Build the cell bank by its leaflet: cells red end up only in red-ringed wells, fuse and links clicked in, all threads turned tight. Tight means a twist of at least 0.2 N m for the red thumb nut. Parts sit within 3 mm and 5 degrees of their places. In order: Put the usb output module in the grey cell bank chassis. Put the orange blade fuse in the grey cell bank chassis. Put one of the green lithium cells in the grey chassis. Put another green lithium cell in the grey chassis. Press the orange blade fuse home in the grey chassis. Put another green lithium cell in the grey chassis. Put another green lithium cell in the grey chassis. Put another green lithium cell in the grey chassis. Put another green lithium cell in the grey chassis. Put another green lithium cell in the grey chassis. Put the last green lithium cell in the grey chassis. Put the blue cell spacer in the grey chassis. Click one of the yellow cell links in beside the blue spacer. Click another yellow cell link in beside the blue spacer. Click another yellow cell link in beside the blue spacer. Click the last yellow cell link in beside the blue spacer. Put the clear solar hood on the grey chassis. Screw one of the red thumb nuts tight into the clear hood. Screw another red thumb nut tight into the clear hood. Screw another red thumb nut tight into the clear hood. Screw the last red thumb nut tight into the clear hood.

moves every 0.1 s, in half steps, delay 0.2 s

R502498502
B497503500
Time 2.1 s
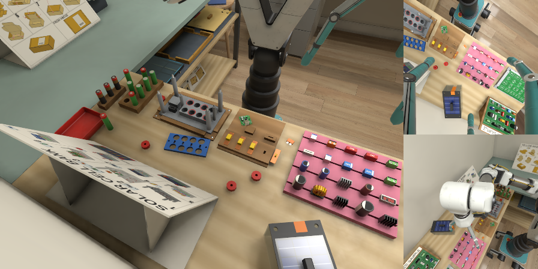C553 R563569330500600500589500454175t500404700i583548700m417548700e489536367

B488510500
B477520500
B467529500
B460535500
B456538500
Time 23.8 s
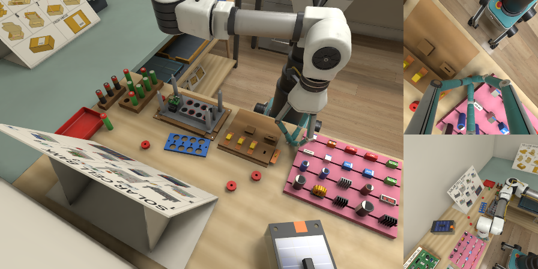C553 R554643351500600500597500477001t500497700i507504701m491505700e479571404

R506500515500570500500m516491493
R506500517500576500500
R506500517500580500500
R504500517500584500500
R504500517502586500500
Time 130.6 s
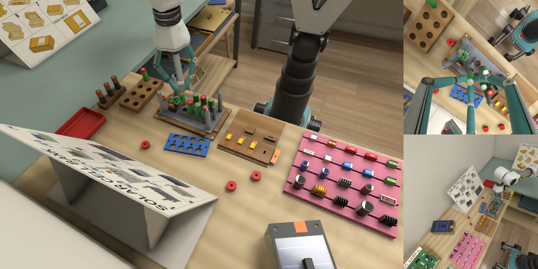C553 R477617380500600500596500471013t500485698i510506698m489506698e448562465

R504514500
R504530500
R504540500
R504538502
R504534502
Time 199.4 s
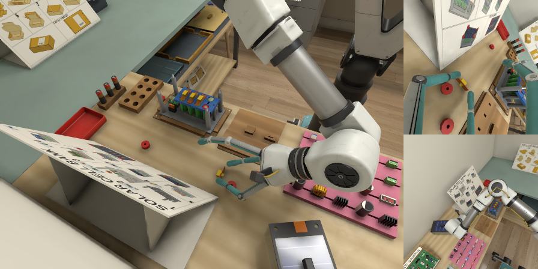C553 R503635326437570534520473594083t500470700i574542700m475514700e513543371

R478480511425572404500t500504500i490495500e395544715
R476486513436576397500i490495500e421560700
R476496513447576393500i490494500
R474504513460576388500i490494500
R474510513469570389500i490494500
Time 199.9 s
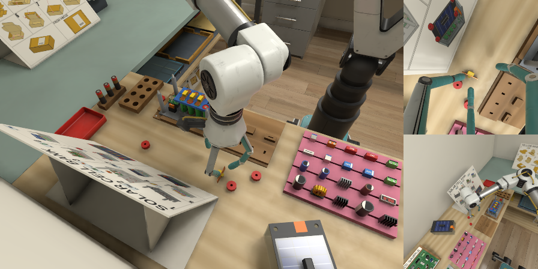C553 R504634326504600500557498582061t500479700i558534700m482511700e489545413

R479506507478550417500i490494500
Ri490494500
Ri490494500
R504496500499502494500i490494500
R504498502500500498500i490494500
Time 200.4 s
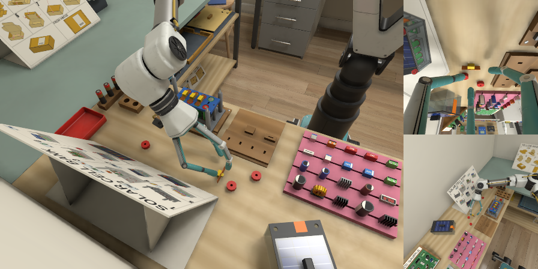C553 R503634326553580472575471559049t500479700i544526700m482511700e484558435

Ri489494500
Ri489494500
Ri489494500
Ri494497500
Rt500508498i493496498m509495497
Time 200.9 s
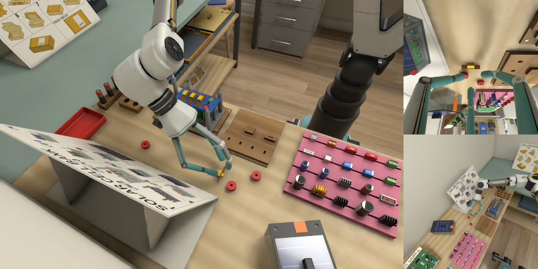C553 R503634326555579471575469559036t500479700i526515700m482511700e484559435

Rt500500499i497498500m500499500
Rt500498500i497498500m498501500
hold
Rt500499501
hold
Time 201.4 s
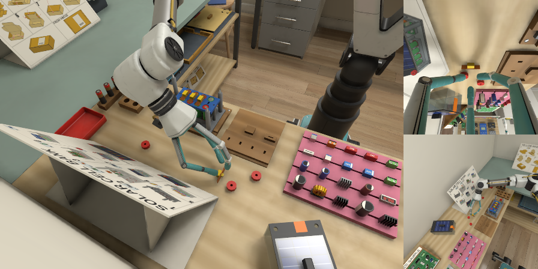C553 R503634326555579471575469559029t500479699i519511699m483510699e484559435

hold
R502520500
R502542500e500510488
R502552500
R502542502
R502524502
hold
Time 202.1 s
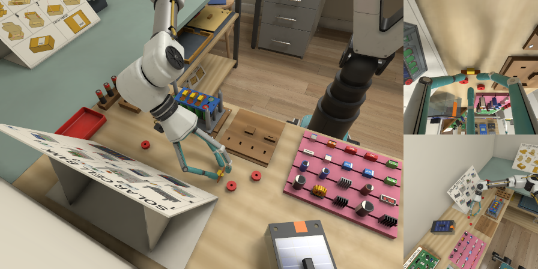C553 R503639326555579472575469559029t500479700i518511699m482510699e484560434

hold
hold
Rt500505500i496497500m504498500
hold
R504500500t500505500i496497500
Rt500500501i500499500m504498500
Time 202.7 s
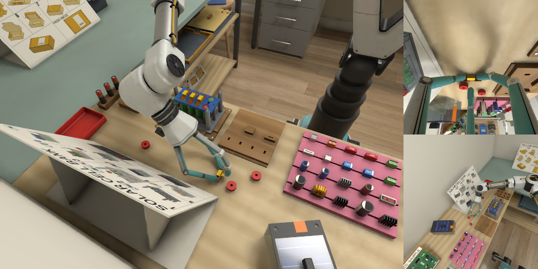C553 R502642326555579471575470559027t500481699i518510699m482510699e484561434

Rt500503499i496497499m503498499
Rt500507498i491494497m507496498
R504494500
R504486500t500505499i494495498m503498499
R506474501505498511500t500503499i496494498m499500500
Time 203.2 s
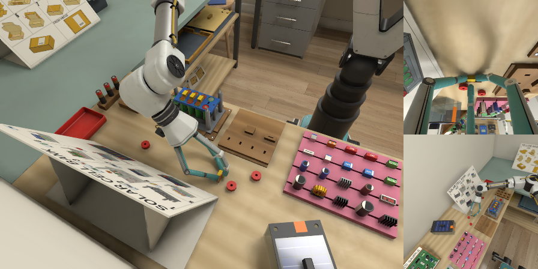C553 R503643326555579471575469559015t500486699i513509699m490506698e484561434

R510464499515498528500i497494498
R523460497528498552500e506446465
R537464495539500575500t500504499e513430431
R541478491543500588500e523424398
R537496491541500588500e531434379
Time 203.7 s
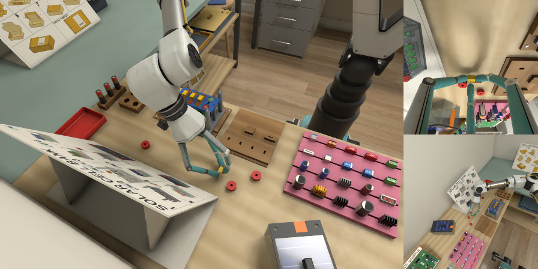C553 R504639326541589480579477557015t500486699i513509699m491505697e484557432

R527504491532500570500t500505498i495494498m501500500e534448385
R517506496519502545500i496494498e523474426
Rt500504499m500500501
R502500500503500508500m499500500
R502498502
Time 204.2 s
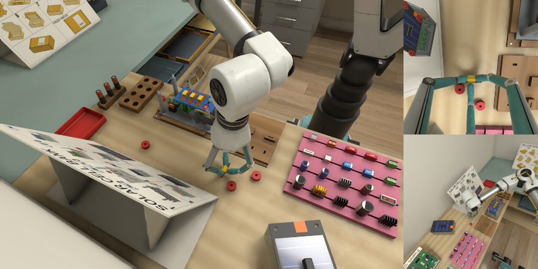C553 R506639326494600503584503554014t500486699i513509699m491505697e489545412

hold
hold
R504504502
R504512502
R504516502
R504514500
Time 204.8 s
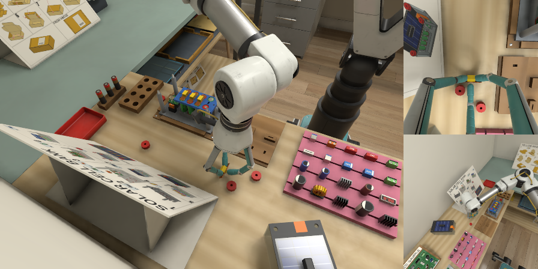C553 R506639326492600504584505555015t500486699i514509699m490505698e490544411

R504508500
hold
hold
R502498500
hold
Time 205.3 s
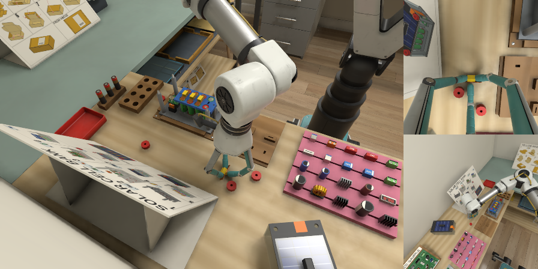C553 R506642327492600504584505555015t500486699i514509699m490505698e490546410

hold
Rt500502499i498497499
Rt500501500i500500501
Rt500499500i501500500m499501500
Rt500498500i501501500m498501500
Rt500497500i502501499m497502500
Rt500497500m497502500
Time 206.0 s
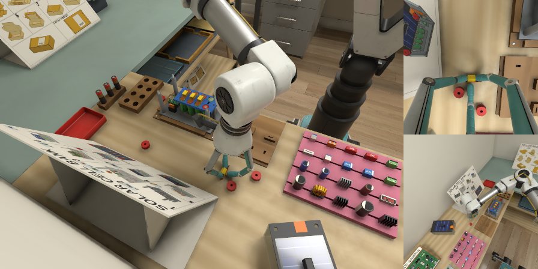C553 R506642327492600504584505555017t500485699i515510700m490505698e490546410

Rt500496500i503501500m496502501
Rm496503501
Rt500498500m496503501
Rt500499500i501500500m497502501
R504492500m498501501
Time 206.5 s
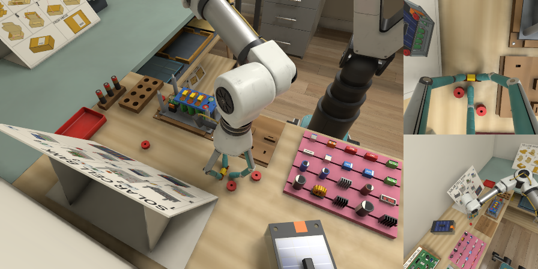C553 R506642327492600504584505555025t500480699i517511699m486508698e490546410

R504480500
R498470504494500487500
R487462510483500462500
R469468520468500434500e469538623
R454480527455502410500
